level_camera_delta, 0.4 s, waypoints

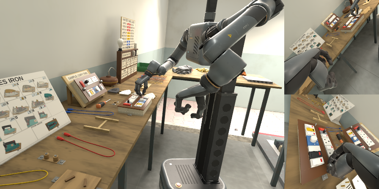R 16 395 1286, 1 100 0, -88 0 -48, 10, tips 16 32 123, 24 58 125, 6 59 124, -13 42 57. L 173 261 602, 0 100 0, 83 0 -56, 11, tips 17 -27 108, 26 -66 109, 6 -44 75, -13 -40 67. Base. Camera 463, 2 30 95, 100 -6 0

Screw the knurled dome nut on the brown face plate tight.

R498499500500605500490t505528488i499487495m500487494r500500500 L500500499t500500500i500500500m500500500r500500500 B500500500
